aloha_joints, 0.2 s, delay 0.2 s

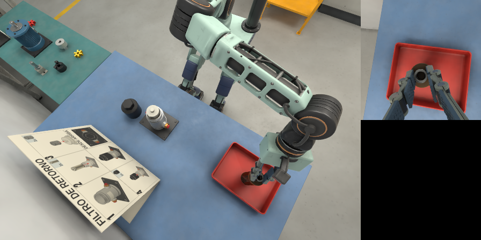R joints -4 61 78 77 -78 75 -117, 549 420 145, 35 11 -93, 29 -96 0, 24. Torso joints 290. Camera 673 250 721, -26 -24 -93, -52 85 -8
[-0.069, 1.060, 1.357, 1.351, -1.355, 1.316, -2.039, 0.17, 0.290]

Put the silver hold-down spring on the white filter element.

[-0.068, 1.007, 1.388, 1.298, -1.301, 1.374, -2.087, 0.13, 0.289]
